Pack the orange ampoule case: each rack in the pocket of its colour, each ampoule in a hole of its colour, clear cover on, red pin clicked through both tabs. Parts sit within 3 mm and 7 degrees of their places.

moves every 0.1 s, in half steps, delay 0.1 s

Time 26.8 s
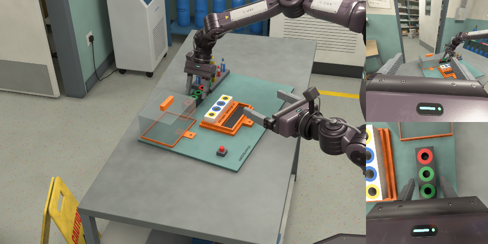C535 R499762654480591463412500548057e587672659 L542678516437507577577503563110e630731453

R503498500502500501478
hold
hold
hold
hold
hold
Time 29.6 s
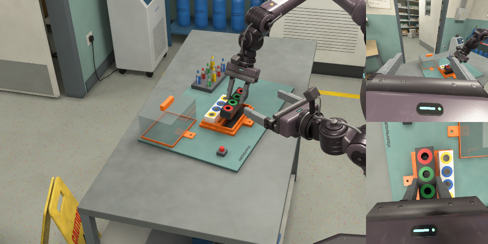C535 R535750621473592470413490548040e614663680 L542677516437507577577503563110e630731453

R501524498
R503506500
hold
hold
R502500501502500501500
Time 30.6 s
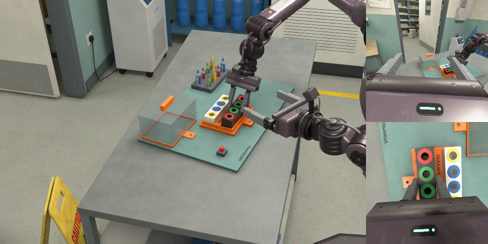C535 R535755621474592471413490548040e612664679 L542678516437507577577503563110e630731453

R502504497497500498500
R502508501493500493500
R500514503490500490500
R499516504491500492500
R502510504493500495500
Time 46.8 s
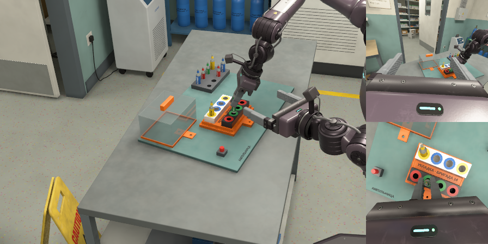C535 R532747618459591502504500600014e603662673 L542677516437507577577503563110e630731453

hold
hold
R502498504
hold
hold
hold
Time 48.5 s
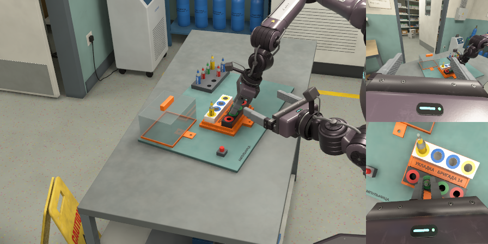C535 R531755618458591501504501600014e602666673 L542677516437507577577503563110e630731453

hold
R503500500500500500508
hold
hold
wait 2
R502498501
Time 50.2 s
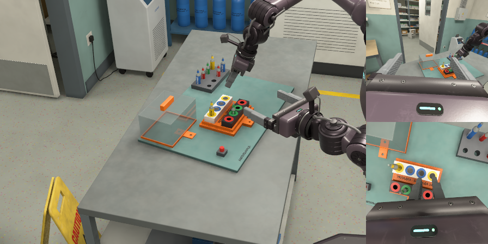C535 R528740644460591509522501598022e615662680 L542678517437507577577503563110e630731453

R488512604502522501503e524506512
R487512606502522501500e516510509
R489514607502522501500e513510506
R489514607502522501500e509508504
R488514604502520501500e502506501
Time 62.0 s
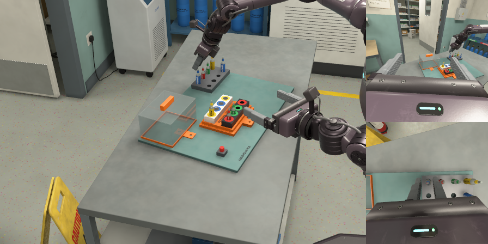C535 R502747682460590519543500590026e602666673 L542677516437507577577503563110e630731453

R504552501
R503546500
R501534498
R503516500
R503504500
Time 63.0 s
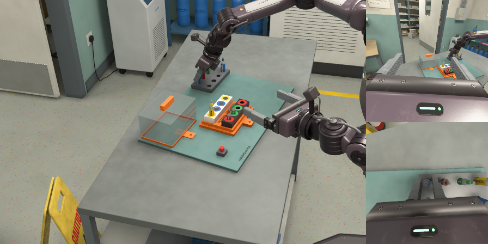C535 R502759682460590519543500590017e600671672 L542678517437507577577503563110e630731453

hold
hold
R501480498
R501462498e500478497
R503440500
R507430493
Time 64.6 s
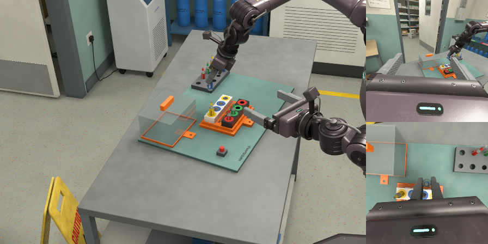C535 R514737638458589515533500594017e601658671 L542678516437507577577503563110e630731453

R521512427500494500500
R518538449
R510546475500498500500
R505540493
R502522501
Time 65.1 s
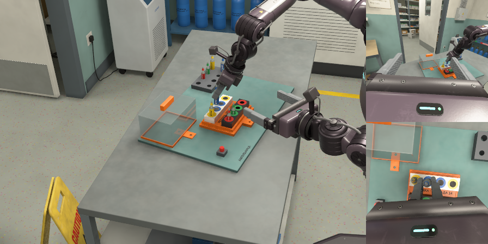C535 R517745626457589514531499595017e595661667 L542678516437507577577502563110e630731453

hold
hold
hold
hold
hold
R502498504
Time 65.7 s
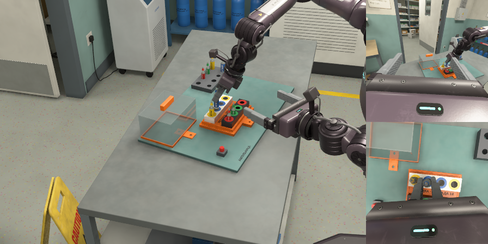C535 R517746626457589514530499595017e595662667 L542678516437507577577503563110e630731453

R502498504
hold
hold
R502504501
R502508501501500498500
R502510501
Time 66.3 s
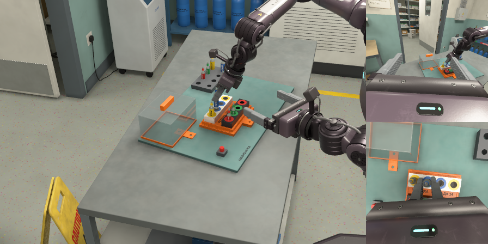C535 R517747626457589514530499595017e595662667 L542678516437507577577503563110e630731453

R502510501
R504516501
R504522501
R503526500
R502524501e493508495
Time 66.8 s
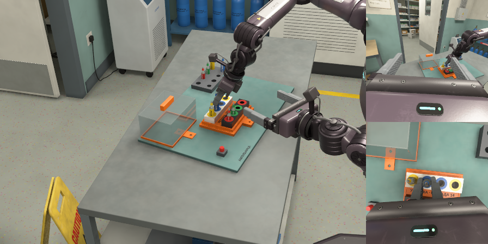C535 R517752626458590515530499595017e594664667 L542678516437507577577503563110e630731453

R502514501e495504497
Re498496496
R503500500
hold
R503500500500500500508
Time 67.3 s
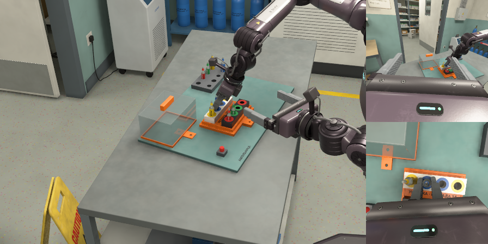C535 R517754626458589515530499595017e594664666 L542678516437507577577503563110e630731453

hold
R502500501
hold
hold
hold
R502494501
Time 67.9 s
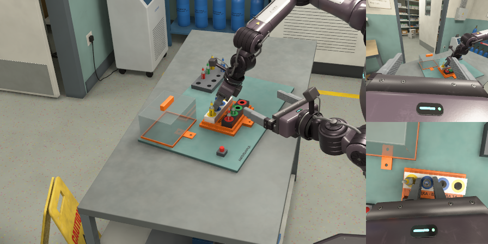C535 R517755626458589515530499595025e594664666 L542678516437507577577503563110e630731453

R502480501
R503460500
R503432500
R502414504
R506414526498504499500
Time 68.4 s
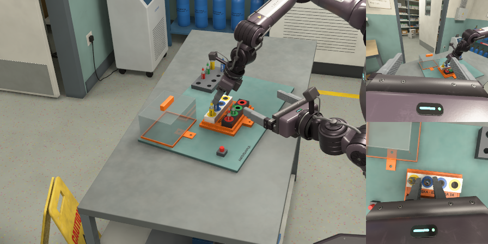C535 R517743626458589515530499595025e596659667 L542678516437507577577503563110e630731453

R511428551498508499500
R511464578500512500500
R513500597500516500500
R513516604500518500500e539512532
R514518602500518500500e541508529
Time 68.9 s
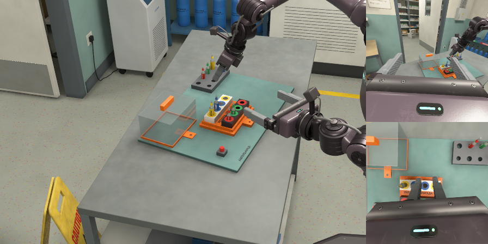C535 R519733645460590518540499592025e607658675 L542678516437507577577503563110e630731453

R517518602500516500500
R515520601500516500500
R514518602500518500500
R517518602498518499500
R515518601500518500500
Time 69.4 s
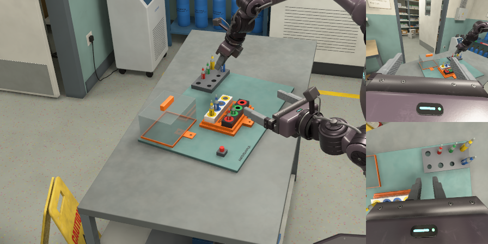C535 R523739673464590524555500584025e617663682 L542677516437507577577503563110e630731453

R515518601500516500500
R515516598500516500500e511504505
R513516590500516500500
R511510571500512500500
R510508548500508500500
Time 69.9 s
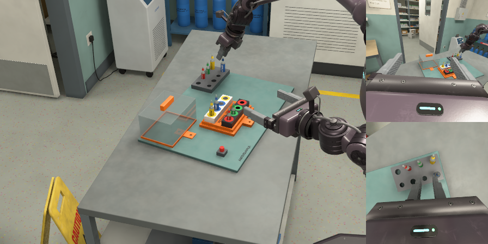C535 R527744700468591528567500574025e621665683 L542677517437507577577503563110e630731453

R506502523
R504498505502502501500
hold
hold
hold
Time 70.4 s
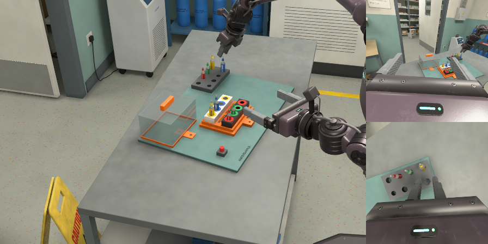C535 R528745704469590530569500573025e622665684 L542677517437507577577503563110e630731453

hold
R501498496
hold
hold
hold
R502512497
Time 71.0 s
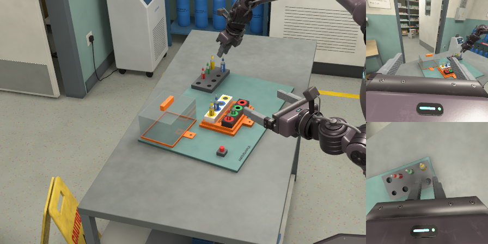C535 R527745704469590530569500573025e622665684 L542677517437507577577503563110e630731453

R504528498
R504546498
R504554498
R503548500
R501534498
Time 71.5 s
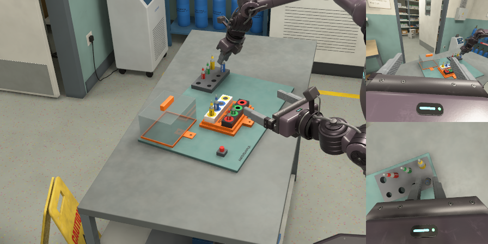C535 R528755704469590530569500572025e620669683 L542678517437507577577503563110e630731453

R502516497
hold
hold
R501498498500500500490
hold
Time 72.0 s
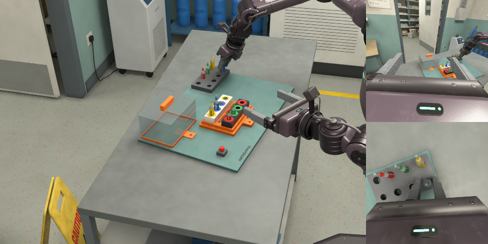C535 R528759704469590530569500572025e619670683 L542677517437507577577503563110e630731453

hold
hold
hold
hold
hold
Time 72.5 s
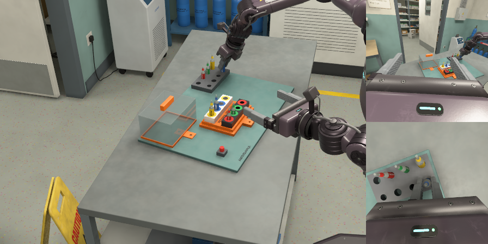C535 R527759704469590530569500572017e619670683 L542677517437507577577503563110e630731453

hold
R503478500
R502458497
R501434491500498500500
R502424480500496500500e507474500
R497438444500492500500e500476497
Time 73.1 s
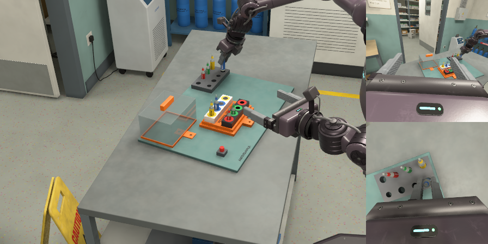C535 R527749703469590529568500573017e622666684 L542677517437507577577503563110e630731453

R495464409500486500500e493484495
R491480394500484500500
R492486392500484500500
R493486391500484500500
R493486391500482500500
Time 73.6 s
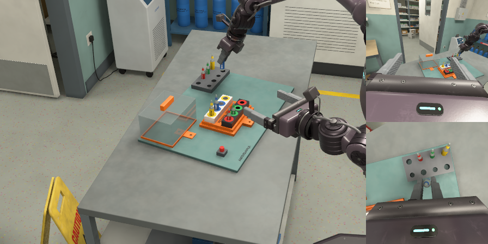C535 R525741677465590525558500582017e618663682 L542678517437507577577503563110e630731453

R493486391500482500500e460486480
R493486391499482502500e458482476
R493486391497484500500e456480472
R495490394498484499500e453488470
R495510406500484500500e453498470
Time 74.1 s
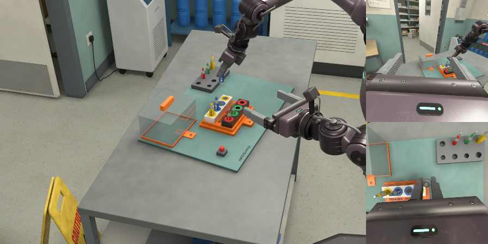C535 R523737647461590518544501590017e607659676 L542678516437507577577503563110e630731453

R495532423500488500500
R498542457500494500500
R502540487
R503524502
R503508502
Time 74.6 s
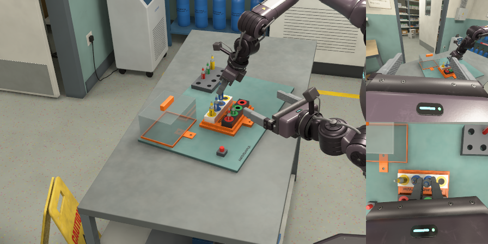C535 R522746634460590516537500593017e601662672 L542678516437507577577503563110e630731453

hold
R503498500
hold
hold
R503498502
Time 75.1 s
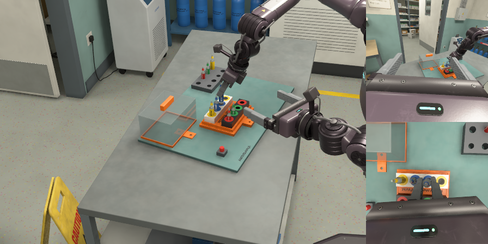C535 R522746634460590516537500593017e601662672 L542678516437507577577503563110e630731453

R502498504
hold
hold
hold
R503504500498498499500
R503508500
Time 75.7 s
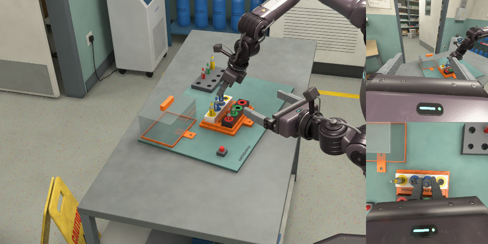C535 R522747634460590515537501593017e601662672 L542678516437507577577503563110e630731453

R502510501
R502510501
R503516500
R503522500
R502526501
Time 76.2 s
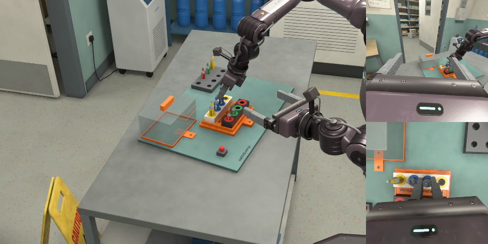C535 R522751634460591515536501593017e601664672 L542678516437507577577503563110e630731453

R502524501
R502514501
hold
hold
hold
hold
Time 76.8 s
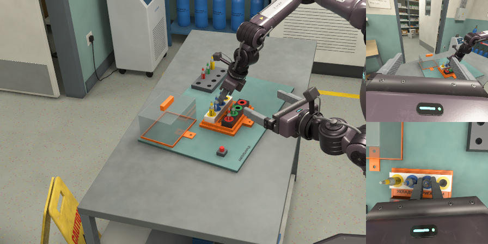C535 R522755634460590515536501593017e600665672 L542678516437507577577503563110e630731453

R503500500500500500508
hold
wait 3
R502498501
R502494501
R502478501
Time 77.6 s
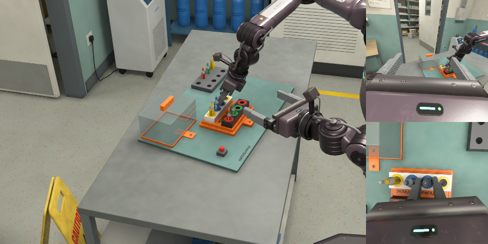C535 R522755634460591515536501593025e600665672 L542678516437507577577503563110e630731453

R502458501
R503432500e506468499
R502414504
R497416525500502500500
R493434551500506500500
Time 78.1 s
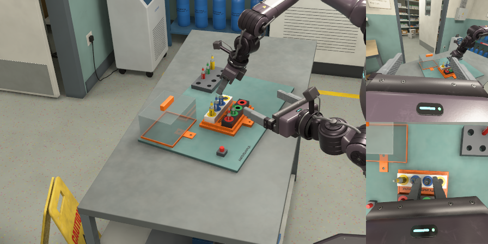C535 R522739635460590515536501593025e604658673 L542677516437507577577503563110e630731453

R490470578500508500500
R487508596500508500500
R487526603501508498500
R486526600500508500500e516510511
R487524599500510500500
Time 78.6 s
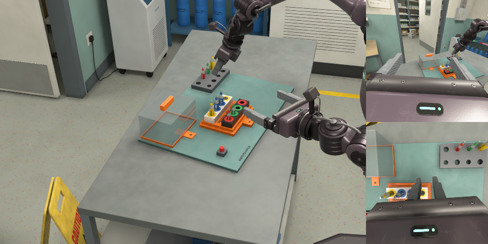C535 R518736659462591518543501590025e611660678 L542678517437507577577503563110e630731453

R487524599502510501500
R487526599502508501500
R486526600502508501500
R486524597502508501500
R489522590500508500500
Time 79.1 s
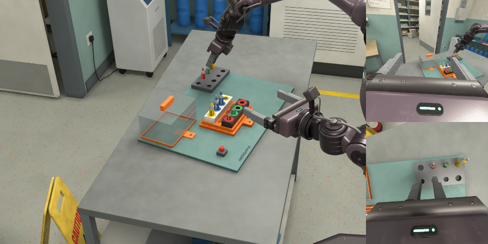C535 R514744687463591521551500586025e611664679 L542677517437507577577503563110e630731453

R491516569500506500500
R494510547502504501500
R500504522
hold
hold
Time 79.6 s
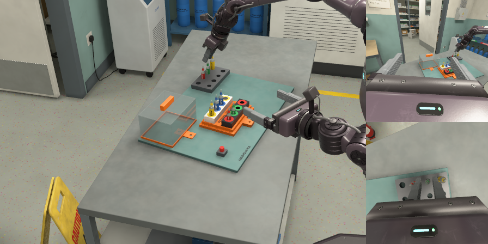C535 R512748701464591523554500584025e609666678 L542677517437507577577503563110e630731453

R501498498
hold
R501500498
R502510497500502500500
R504522498
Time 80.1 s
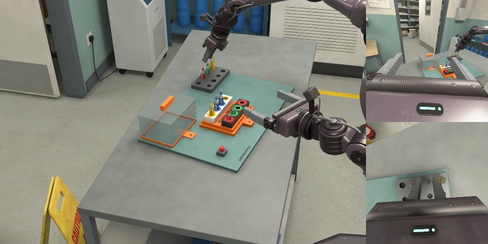C535 R512748701464591523554500584025e608667678 L542678517437507577577503563110e630731453

R504536498
R501544498e489510492
R501540498
R503528500
R504514498
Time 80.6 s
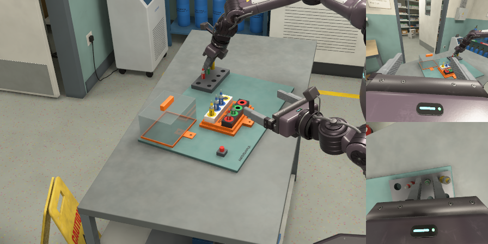C535 R512758700465591523555500584025e606670677 L542678517437507577577503563110e630731453

hold
hold
R503498500502500501487
hold
hold
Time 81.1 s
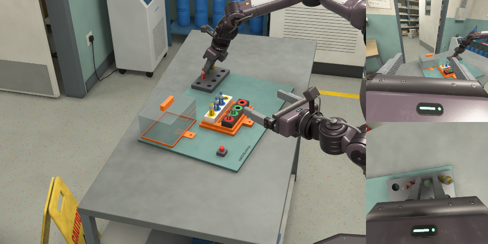C535 R512760700464590524555500584025e607670677 L542677517437507577577503563110e630731453

hold
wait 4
R502498497
hold
hold
hold
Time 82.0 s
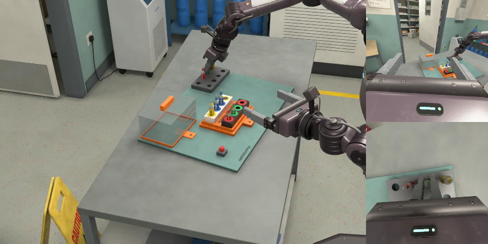C535 R512760700464590524555500584014e607670677 L542677517437507577577503563110e630731453

R501480498
R502458497
R505436493
R509426484500498500500
R518440454500492500500
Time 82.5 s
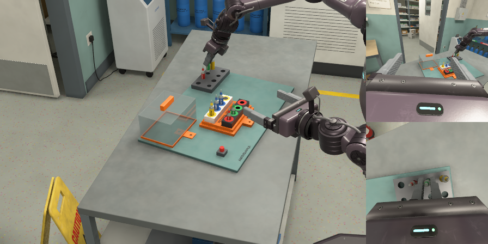C535 R512748699464590523554500584014e610666678 L542677517437507577577503563110e630731453

R527462419498486499500
R533480404498482499500
R534486399500482500500
R536488399500482500500e515492506
R534488399500482500500e506492502
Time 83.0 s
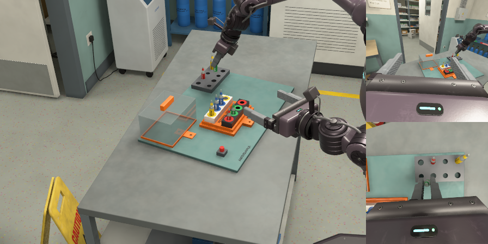C535 R520741673461590517540500592014e618663682 L542677517437507577577503563110e630731453

R535490400498482499500e504492501
R535488400498482499500
R536488399498482499500
R534488399500482500500
R535488400500482500500
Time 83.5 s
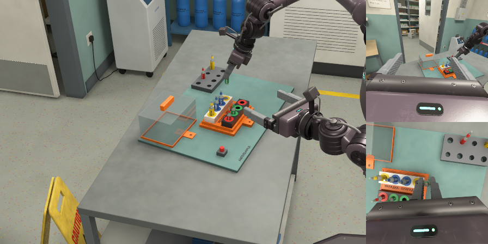C535 R529738646458590510524500597014e617661681 L542678517437507577577503563110e630731453

R534494402498482499500
R531512414498484499500e470492484
R524534434498488499500e470498484
R515544464
R505542489
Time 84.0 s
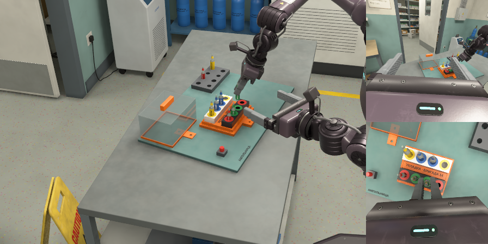C535 R536744626458591505512501599014e610661678 L542678516437507577577502563110e630731453

R502524501
hold
R503498500
hold
hold
